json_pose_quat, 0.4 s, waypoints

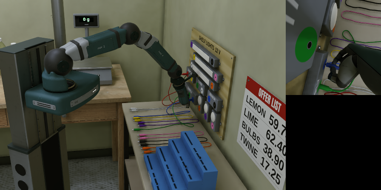R 443 619 86, 7 83 -56, 25 -56 -79, 0, tips 15 36 106, 19 56 108, 6 45 62. Base. Camera 879 -1003 854, -37 84 -41, 91 41 2
{"arm": {"position": [0.443, 0.619, 0.086], "rotation": [0.461, -0.878, -0.093, -0.091], "gripper": 0.000, "thumb": [0.015, 0.036, 0.106], "index": [0.019, 0.056, 0.108], "middle": [0.006, 0.045, 0.062]}, "base": [0.000, 0.000, 0.000]}

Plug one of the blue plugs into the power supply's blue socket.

{"arm": {"position": [0.454, 0.627, 0.089], "rotation": [0.463, -0.876, -0.094, -0.094], "thumb": [0.021, 0.059, 0.091], "index": [0.024, 0.034, 0.090], "middle": [0.006, 0.045, 0.063]}}
